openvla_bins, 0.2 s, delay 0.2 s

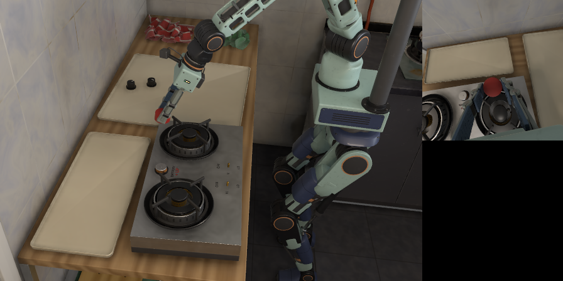R -141 -88 1354, -49 68 55, -3 -64 77, 46. Base. Camera 1785, 5 -78 -62

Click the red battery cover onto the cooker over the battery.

130 156 109 129 121 123 66 128 128 128
